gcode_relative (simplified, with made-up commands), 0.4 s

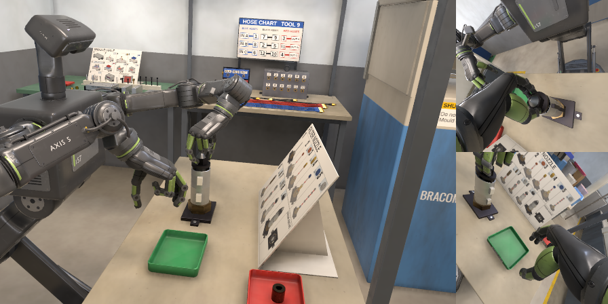R 376 -230 176, 0 0 -100, 92 39 0, 69, tips 15 5 124, 24 89 126, 6 88 125, -10 41 66, -21 39 60. L 432 39 184, 0 -1 -100, 77 64 0, 28, tips 16 -25 124, 24 -68 125, 6 -67 125, -10 -43 56, -22 -42 51. Base. Camera 581 -942 572, -7 94 -35, 99 10 6

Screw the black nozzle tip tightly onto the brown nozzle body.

T1 G91 G1 X0.0 Y-0.4 Z-0.1 A0.0 B0.0 C0.0 S68.4
T2 G91 G1 X-0.4 Y-0.2 Z-0.7 A-0.1 B-0.1 C7.5 S34.8
T2 M100 (thumb) -1.7 33.2 10.1
T2 M100 (index) 1.9 -19.4 4.3
T2 M100 (middle) -0.2 -16.4 5.1
